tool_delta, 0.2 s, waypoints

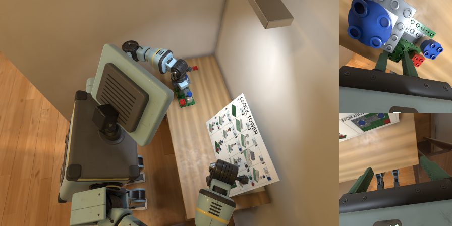R 163 912 176, 0 100 0, 13 0 -99, 110. L 31 1050 752, 1 100 0, 52 0 -85, 30. Base. Camera 1116, -2 87 50, 100 3 0

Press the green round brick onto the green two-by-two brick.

R501500500 L500500511500500500470 B500500500
